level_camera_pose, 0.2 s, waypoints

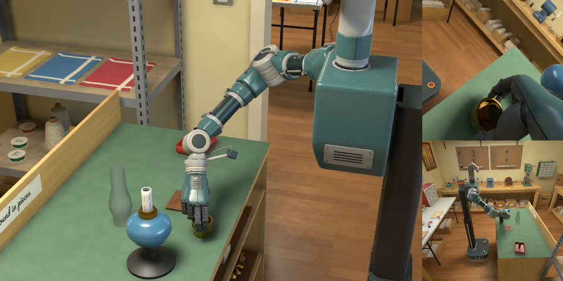R -35 1038 1394, 1 100 0, -1 0 -100, 55, tips 15 8 125, 24 79 125, 6 78 126, -10 40 66, -21 39 59. Base. Camera 1084, 0 49 87, 100 1 0
R491759598501600500499500400055t500500500i500500500m500500500r500500500l500500500 B500500500

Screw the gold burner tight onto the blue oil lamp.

R491759598501600500499500400038t501520498i499491499m500493498r500500497l501500497
